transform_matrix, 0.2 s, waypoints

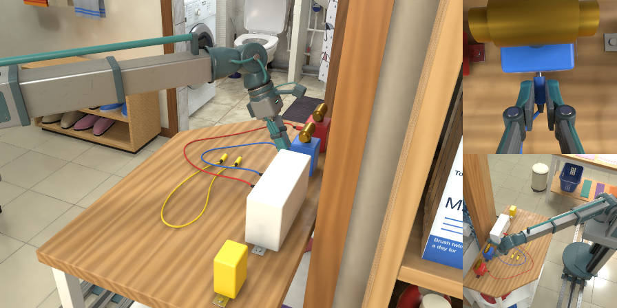R 695 590 57, 45 -1 -89, -2 -100 0, 11. Base. Camera 945 -308 575, -34 79 -51, 91 41 2
matrix: 0.892 -0.017 0.451 0.695 -0.015 -1.000 -0.010 0.590 0.451 0.002 -0.893 0.057; gripper: 0.011
base: 0.000 0.000 0.000

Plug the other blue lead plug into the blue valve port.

matrix: 0.886 -0.017 0.463 0.707 -0.014 -1.000 -0.010 0.589 0.463 0.002 -0.886 0.057; gripper: 0.000
